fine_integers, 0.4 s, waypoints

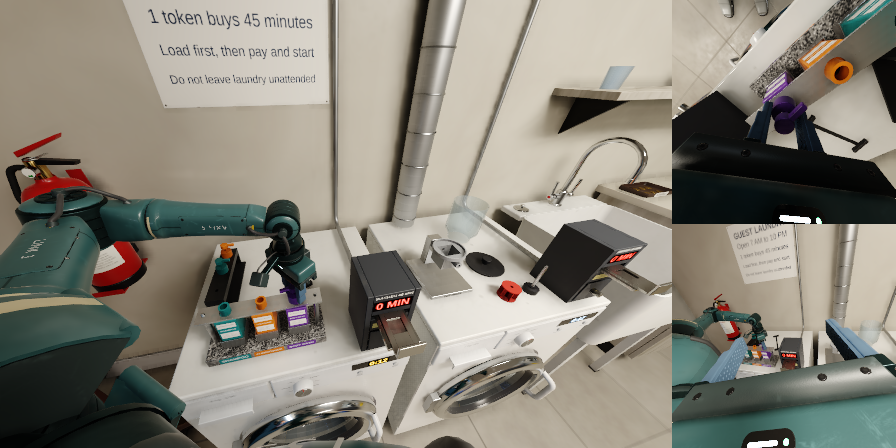R 250 -241 536, 59 80 -7, 81 -59 6, 110. L 383 271 158, 2 1 -100, 27 96 1, 32. Base. Head 25 34. Camera 110 37 593, 75 35 -56, 42 -91 0
25011,-24130,53632,-17141,-9358,-16497,11000,38322,27126,15781,4221,30985,154,3181,0,0,0,4347,6001

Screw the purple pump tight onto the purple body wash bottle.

24993,-24124,53623,-17139,-9358,-16499,11000,38094,27117,15678,7420,30456,101,6781,-14,-9,1,4324,5998
